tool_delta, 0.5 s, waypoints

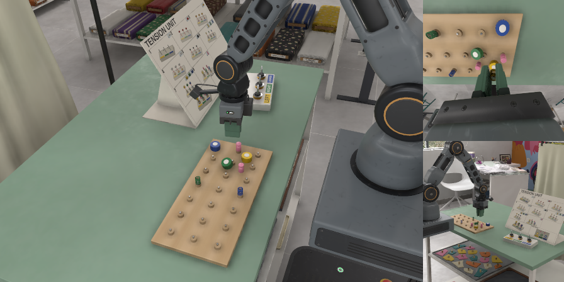R 31 595 771, -1 100 -1, 19 1 98, 12. Base. Camera 701, -3 63 77, 100 4 0

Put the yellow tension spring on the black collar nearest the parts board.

R474694489499500500497 B500500500
